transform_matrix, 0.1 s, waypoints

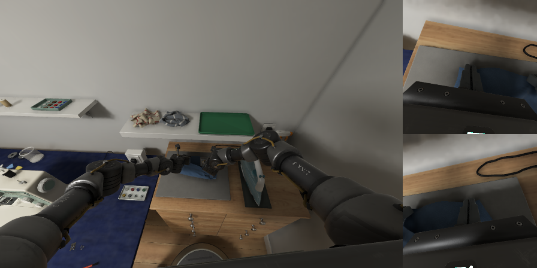R 644 -101 897, 73 -6 -68, -8 -100 0, 2. L 671 59 898, 72 -16 -68, -22 -97 -1, 2. Base. Head -5 45. Camera 132 -7 1645, 70 -6 -71, -9 -100 0
right matrix: 0.679 -0.078 0.730 0.644 -0.051 -0.997 -0.059 -0.101 0.732 0.003 -0.681 0.897; gripper: 0.002
left matrix: 0.660 -0.223 0.718 0.671 -0.157 -0.975 -0.158 0.059 0.735 -0.008 -0.678 0.898; gripper: 0.002
base: 0.000 0.000 0.000
head: -0.087 0.787

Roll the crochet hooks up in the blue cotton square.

right matrix: 0.684 -0.078 0.725 0.646 -0.052 -0.997 -0.058 -0.101 0.727 0.002 -0.686 0.892; gripper: 0.003
left matrix: 0.677 -0.222 0.702 0.673 -0.156 -0.975 -0.158 0.059 0.720 -0.002 -0.694 0.892; gripper: 0.003
head: -0.080 0.787
